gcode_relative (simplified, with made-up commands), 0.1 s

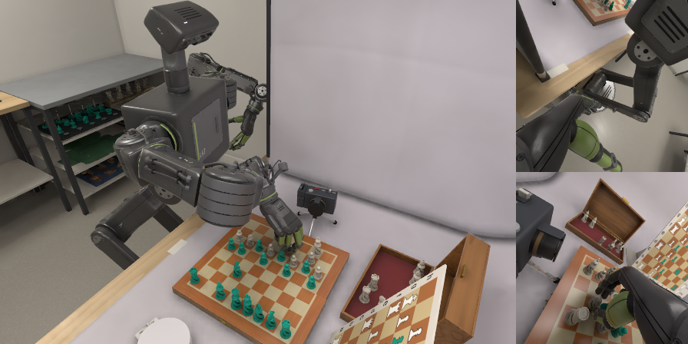R 372 -116 806, 1 0 -100, 92 -38 0, 23, tips 15 28 124, 24 66 126, 7 65 125, -10 40 65, -21 39 60. L -15 347 855, -85 -20 -48, -49 63 60, 96, tips 15 12 123, 21 -106 124, 4 -106 125, -13 -107 122, -28 -104 102. Base. Camera 527 -740 1453, -30 78 -55, 94 35 -1

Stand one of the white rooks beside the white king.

T1 G91 G1 X3.0 Y0.3 Z11.9 A-0.1 B0.0 C1.0 S22.5
